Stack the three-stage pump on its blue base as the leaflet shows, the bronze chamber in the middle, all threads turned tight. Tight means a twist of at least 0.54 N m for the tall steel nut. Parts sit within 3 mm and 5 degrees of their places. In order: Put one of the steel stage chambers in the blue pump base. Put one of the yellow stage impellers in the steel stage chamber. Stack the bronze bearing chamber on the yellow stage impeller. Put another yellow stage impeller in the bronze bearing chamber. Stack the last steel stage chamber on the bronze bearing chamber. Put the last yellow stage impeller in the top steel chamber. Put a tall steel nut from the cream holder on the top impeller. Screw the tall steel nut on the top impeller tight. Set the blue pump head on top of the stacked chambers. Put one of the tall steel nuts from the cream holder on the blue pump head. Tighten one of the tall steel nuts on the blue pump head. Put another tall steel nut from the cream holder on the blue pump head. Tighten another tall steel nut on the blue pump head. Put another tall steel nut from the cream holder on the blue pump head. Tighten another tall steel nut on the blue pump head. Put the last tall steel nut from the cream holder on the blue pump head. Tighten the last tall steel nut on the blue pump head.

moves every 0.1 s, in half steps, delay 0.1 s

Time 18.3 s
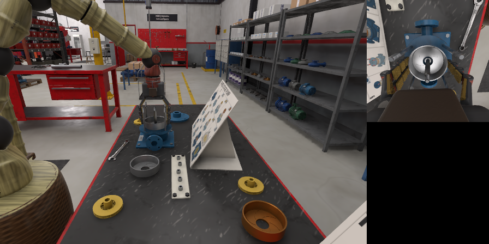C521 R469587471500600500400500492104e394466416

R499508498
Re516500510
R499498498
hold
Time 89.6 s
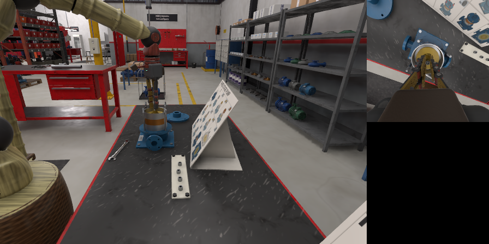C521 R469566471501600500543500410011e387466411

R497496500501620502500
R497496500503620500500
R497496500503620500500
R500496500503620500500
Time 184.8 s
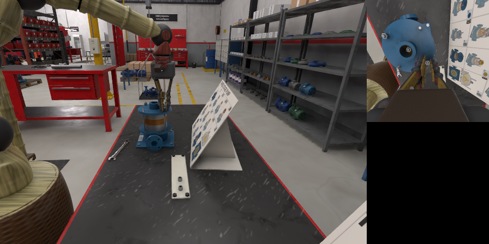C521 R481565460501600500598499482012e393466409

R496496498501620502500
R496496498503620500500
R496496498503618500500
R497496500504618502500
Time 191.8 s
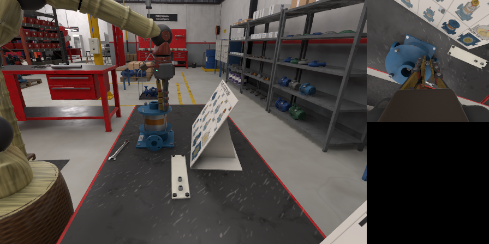C521 R481565460501600500540500408012e393466409

R497496500503620503500
R497496500504618502500
R497496500503618500500
R498496501503618500500
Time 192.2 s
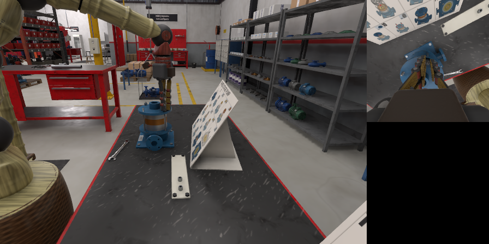C521 R481565460500600500456500410012e393466409

R498496501503618500500
R500496500503620500500
R500496500503620500500
R500496500503618500500
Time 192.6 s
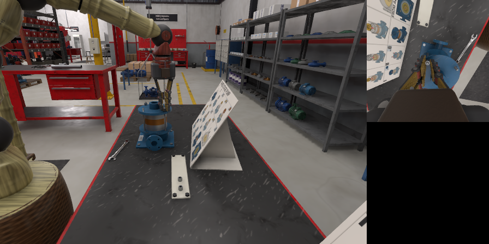C521 R481565461500600500403500476012e393467410

R500496500502618499500
R500496500502612499510
R500496497502580499508
R500496497502542499500
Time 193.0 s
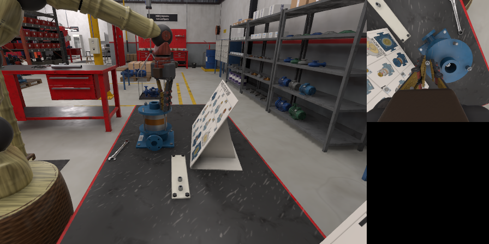C521 R481565461500600500418500557012e393467410

R500496497502508499500
R499496498502482499500
R499496498500440500500
R496496498500404500500
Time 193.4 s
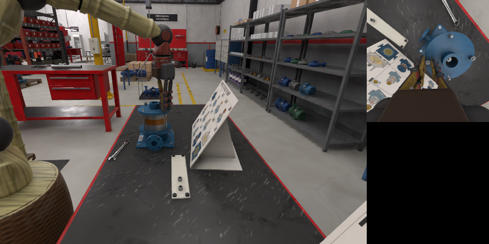C521 R481565461500600501422500563020e393467410

R497496497499386498500
R497496497499382498500
R497496497499382498500
R497498497499384498500
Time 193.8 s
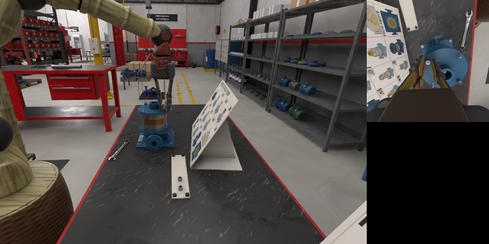C521 R481565461500600500400500496020e393466410

R497498497499384498500
R497496497499382498500
R497496497500382500500
R497496497498384501500
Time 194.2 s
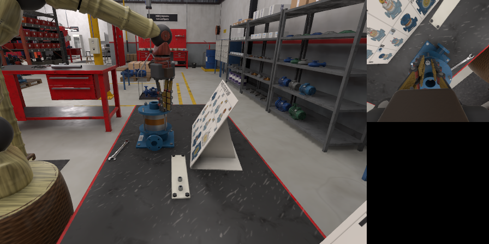C521 R481565461501600501437501422020e393466409

R497496497497384500500
R497496497499384498500
R497496497499384498500
R499496496499382498500
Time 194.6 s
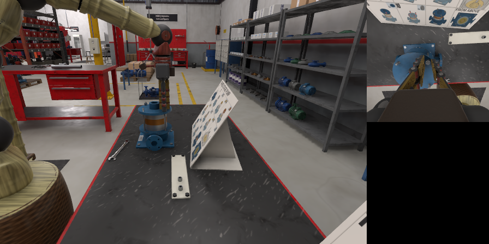C521 R481565461500600500517500401020e393466409

R500498497499382498500
R500498497500384500500
R499496498499384498500
R499496498499384498500
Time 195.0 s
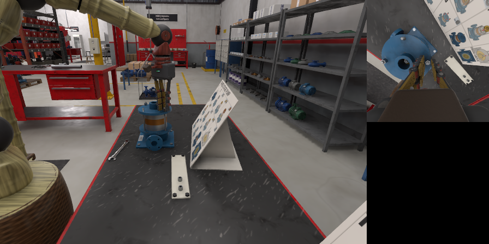C521 R481565460500600501586500448020e393466409

R499496498499382498500
R500496497499382498500
R499496498499384498500
R499496498499384498500
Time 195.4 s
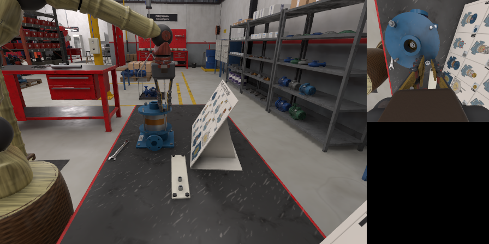C521 R481565461500600500595500531020e393466409

R499496498499384498500
R499496498499382498500
R497496500499382498500
R497498500500390500489
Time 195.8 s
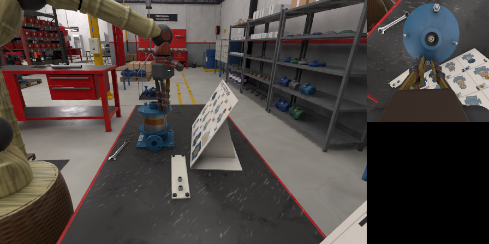C521 R481565461500600500540500592020e393466409

R497498497500422500500
R497496497500456500500
R497496497500482500500
hold
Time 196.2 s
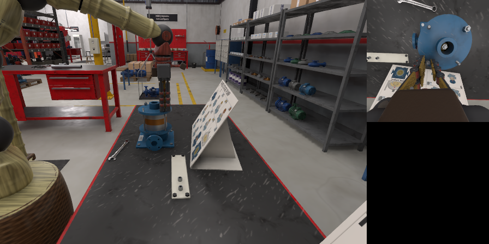C521 R481565461500600501482499598014e393467409

hold
hold
R497496497500500500496
hold
hold
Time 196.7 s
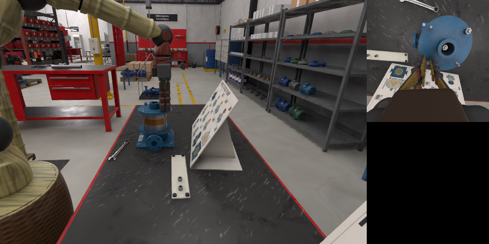C521 R481565461500600501480499598012e393467410

R497496497500548500500
R497496497500596500500
R497496497501618502500
R497496497501618502500
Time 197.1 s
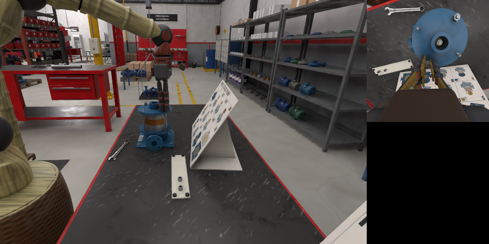C521 R481565461500600500524500597012e393466409

R497496497501618502500
R497496497501618502500
R497496497503620500500
R497496497503620500500
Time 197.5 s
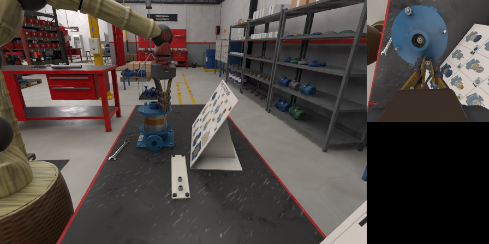C521 R481565461500600500589500545012e393467409

R496496498501618502500
R496496498501618502500
R496496498501620502500
R496496498501620502500
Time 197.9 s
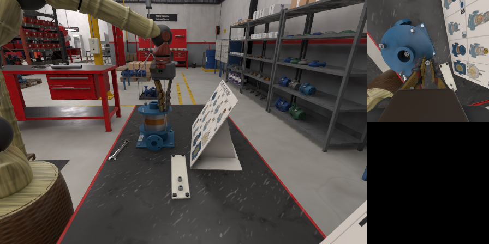C521 R481565460500600500592500461012e393466409

R496496498503618500500
R497496500503618500500
R497496500504618502500
R497496500504618502500
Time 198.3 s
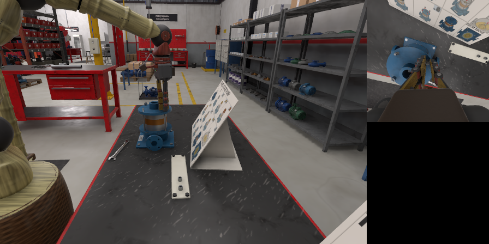C521 R481565460501600500530500404012e393466409

R497496500503620500500
R497496500503620500500
R497496500503618500500
R499496498503618500500
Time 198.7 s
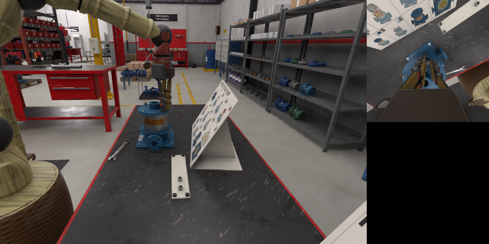C521 R481565461500600500446500416012e393466409

R500496500503618500500
R500496500503618500500
R499496498503620500500
R499496498503620500500
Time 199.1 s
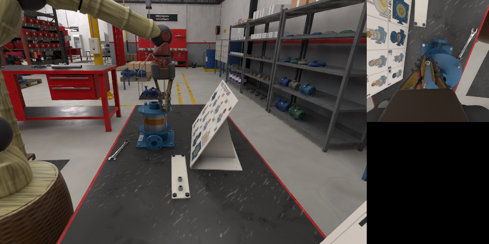C521 R481565461500600500401500486012e393467410

R499496498503618500500
R499496498501612502510
R499496498501580502508
R499496498500542500500
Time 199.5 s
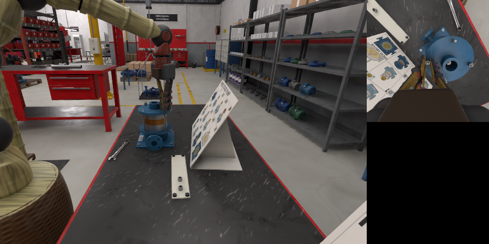C521 R481565461500600500423500563012e393467410

R499496498502508499500
R497496497500480500500
R497496497500440500500
R499496498499404498500
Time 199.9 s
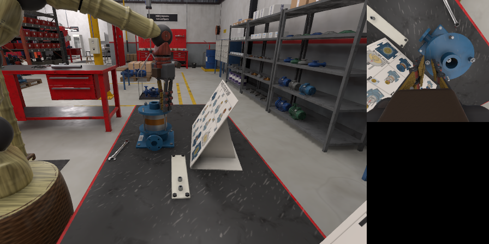C521 R481565461500600500422500562020e393467410

R497498497499384498500
R496496498499382498500
R497496497500382500500
R497496497500382500500
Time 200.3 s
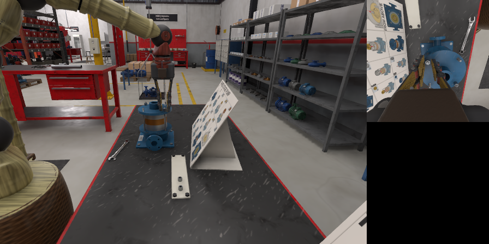C521 R481565461500600500401501485020e393466410

R497498497499382498500
R497498497499382498500
R497496497499382498500
R499496496499382498500
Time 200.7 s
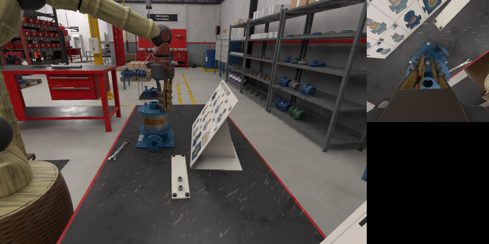C521 R481565461500600501447501415020e393466409

R499496496499382498500
R497496497499382498500
R499496498499382498500
R499496498497382500500
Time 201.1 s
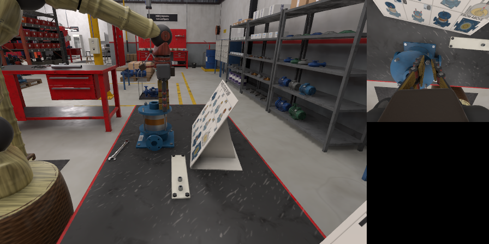C521 R481565461500600501530501405020e393466409

R500498497497382500500
R500498497499382498500
R497496497499382498500
R497494497499388498500
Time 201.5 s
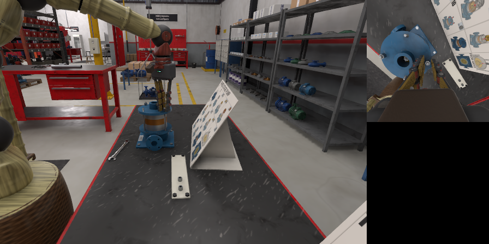C521 R481565461500600500592500461020e393467409

R497496497500420500500
R499498498500456500500
R499498498500482500500
hold
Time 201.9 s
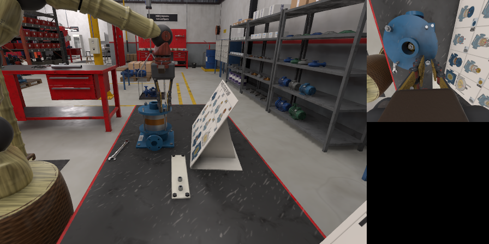C521 R481565461500600500599500510020e393466409

hold
R499494496500496500500
R499494496500494500480
hold
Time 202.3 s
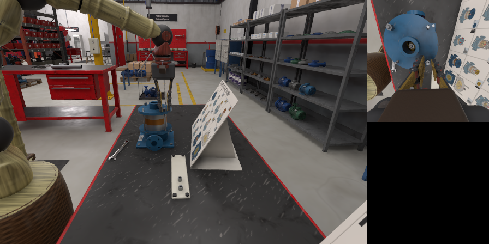C521 R481565460500600500599500513020e393467409

R497496497500498500500
hold
hold
hold
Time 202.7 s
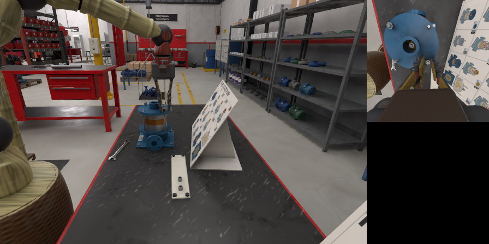C521 R481565460500600500599500514015e393466409

hold
hold
hold
hold
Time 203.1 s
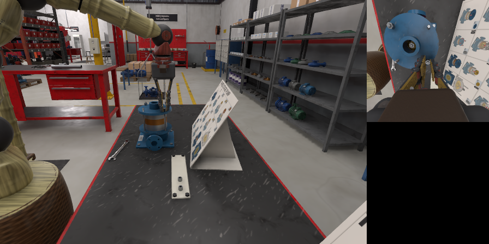C521 R481565460500600500599500514012e393466409

R499498498502508499500
R499498498502548499500
R497498497500594500500
R499498498501616502500
